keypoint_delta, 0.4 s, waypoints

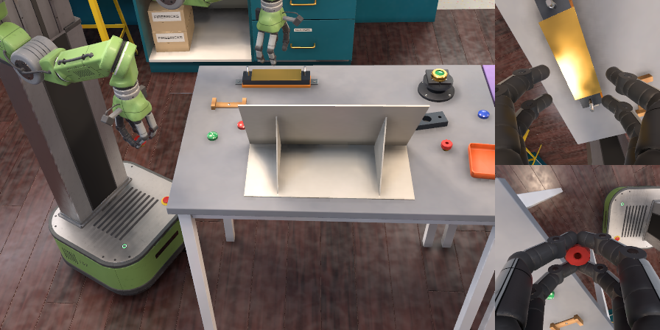R -336 991 1085, 0 100 0, -84 0 54, 0, tips 19 -7 145, 18 7 145, -18 7 146, -18 -7 146. L 14 990 1433, 0 100 0, -44 0 -90, 60, tips 18 38 146, 18 -38 147, -18 -38 147, -18 38 147. Base. Camera 1961, -4 71 70, 100 6 0

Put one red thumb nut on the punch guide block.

R501500500499500500499500500t500504498i500495498m500494498r500507497 L500500500503500504499501496t500501500i500500500m500500500r500500500 B448615385
